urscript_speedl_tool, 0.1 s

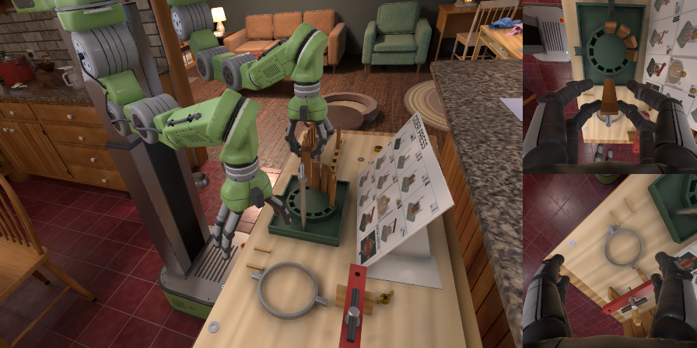R -64 436 414, 0 100 0, 84 0 54, 126, tips 18 -74 147, 18 74 147, -18 74 147, -18 -74 147. L 80 395 650, 0 100 0, 94 0 -34, 47, tips 18 31 147, 18 -31 146, -18 -18 148, -18 17 148. Base. Camera 668, -6 58 81, 99 11 0

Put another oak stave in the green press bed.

speedl(in_tool([0.000, 0.000, 0.000, 0.00, 0.00, 0.00]), a=5) # right
rq_move(0) # right
set_thumb([0.000, 0.000, 0.000]) # right
set_index([0.000, 0.000, 0.000]) # right
set_middle([0.000, 0.000, 0.000]) # right
set_ring([0.000, 0.000, 0.000]) # right
speedl(in_tool([0.001, 0.000, 0.135, -0.03, -0.03, 0.00]), a=5) # left
rq_move(161) # left
set_thumb([0.000, 0.000, 0.000]) # left
set_index([0.000, 0.000, 0.000]) # left
set_middle([0.000, 0.000, 0.000]) # left
set_ring([0.000, 0.000, 0.000]) # left
set_base([0.000, 0.000, 0.00])
